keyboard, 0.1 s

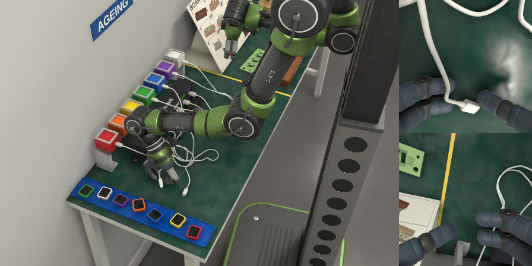R 108 1136 1491, -8 100 1, -12 0 -99, 22, tips 0 -20 130, 12 19 131, -12 19 131. L -123 1290 1030, 0 100 0, 79 0 -61, 23, tips 0 21 130, 12 -19 131, -12 -19 131. Base. Camera 1292, 0 72 69, 100 0 0

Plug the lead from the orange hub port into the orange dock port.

R> x1 L> a1 f1 w1 q2 z15 thumb 0 5 0 index 0 -5 0 middle 0 -5 0
